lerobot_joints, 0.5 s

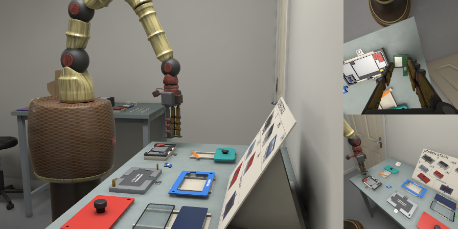R joints 10 12 41 103 1 24 11, 490 -80 65, 1 0 -100, 38 93 1, 39. Torso joints 307. Camera 701 -1575 389, -14 98 -16, 99 14 -2
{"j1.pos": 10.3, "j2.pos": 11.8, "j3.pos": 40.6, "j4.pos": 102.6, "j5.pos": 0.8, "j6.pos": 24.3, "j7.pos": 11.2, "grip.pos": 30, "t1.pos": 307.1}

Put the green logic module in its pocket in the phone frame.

{"j1.pos": 25.8, "j2.pos": 13.0, "j3.pos": 40.0, "j4.pos": 101.0, "j5.pos": 0.0, "j6.pos": 25.5, "j7.pos": -15.1, "grip.pos": 27, "t1.pos": 307.0}
